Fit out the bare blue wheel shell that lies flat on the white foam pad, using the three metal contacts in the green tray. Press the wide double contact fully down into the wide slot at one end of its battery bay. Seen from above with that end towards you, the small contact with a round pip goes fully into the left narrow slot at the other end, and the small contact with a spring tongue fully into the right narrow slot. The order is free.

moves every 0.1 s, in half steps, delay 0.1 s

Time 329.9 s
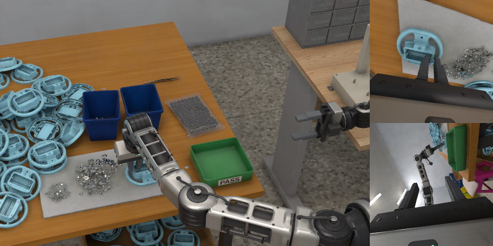C542 R586786574404500471500600500060e705780563 L472812556492597524405500468013e514762481

L500502500475500493500
L500500500485500495500
hold
L499500498
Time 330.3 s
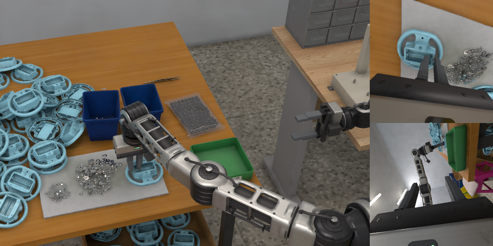C542 R586787574404500471500600500060e705780563 L473812556497600509405500468013e521760496

hold
L500500500
hold
L500500500500500500487
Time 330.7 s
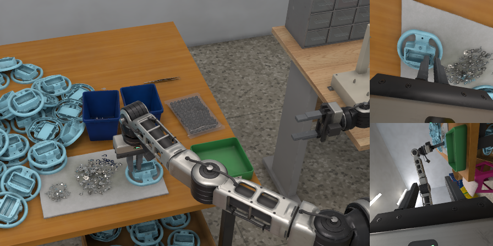C542 R586787574404500471500600500060e705780563 L473812556497600508405500468013e521760497

hold
hold
hold
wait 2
L500506500507500502500
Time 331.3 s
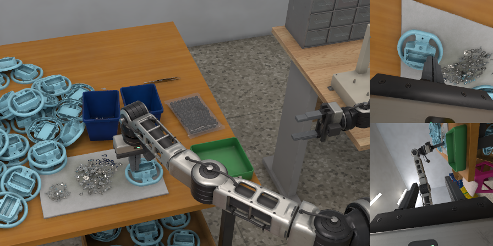C542 R586787574404500471500600500060e705780563 L472812556497600508405500468001e521760497

L500510500514500507500
L499512496511498519500
L502510496508498527500
L500508497509500508500
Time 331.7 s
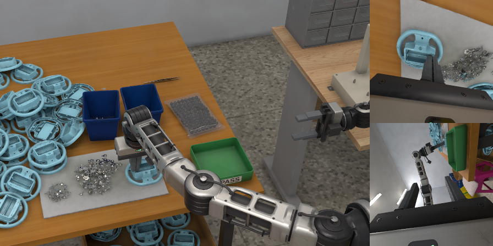C542 R586786574404500471500600500060e705780563 L473812556490598515405495468001e516761487

L497510497511502482500
L496508498512502477500
L496510498508502485500
Re501500502 L499510498505500506500e492496475
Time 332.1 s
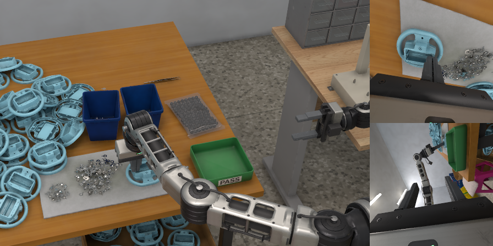C542 R586787574404500471500600500060e705780563 L473812556494597522405501468001e515762483

L499510498504496526500
L499508498505494530500
L502508499506496522500
L500510497508500501500
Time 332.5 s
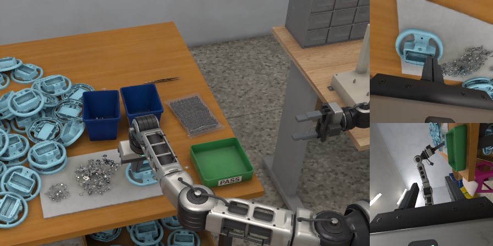C542 R586786574404500471500600500060e705780563 L473812556481595526406491466001e513761476

L499510498510506481500
L497510497510506475500
L496508498508504482500
L496510498503502495500
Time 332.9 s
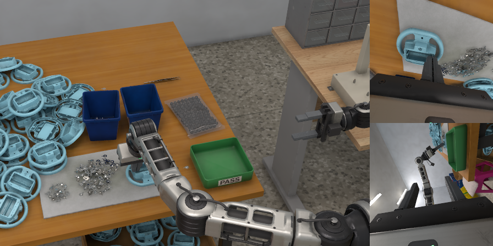C542 R586786574404500471500600500060e705780563 L473812556489594533405500468001e512762474

L499510498498500504500
L499510498498498507500
hold
hold
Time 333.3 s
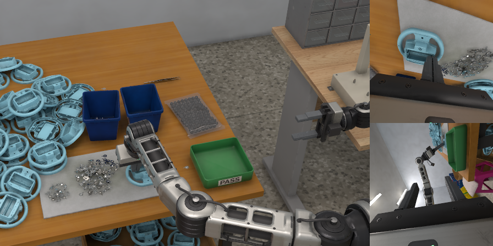C542 R586787574404500471500600500060e705780563 L473812556489593534405500469001e512762473

hold
hold
hold
hold
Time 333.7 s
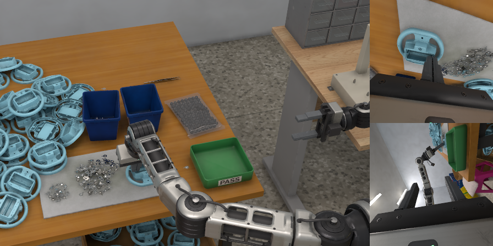C542 R586786574404500471500600500060e705780563 L473812556489593534405500468001e512762473

hold
hold
hold
hold
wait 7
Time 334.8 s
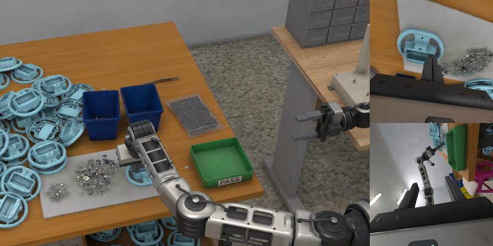C542 R586786574404500471500600500060e705780563 L473812556489593534405500468001e512762473

hold
hold
hold
hold
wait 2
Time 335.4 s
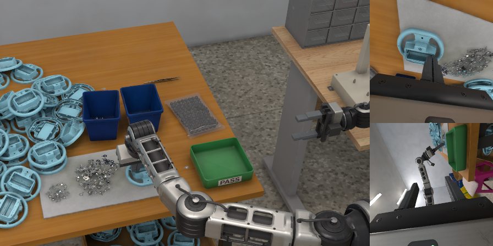C542 R586786574404500471500600500060e705780563 L473812556489593534405500468001e512762473

hold
hold
hold
hold
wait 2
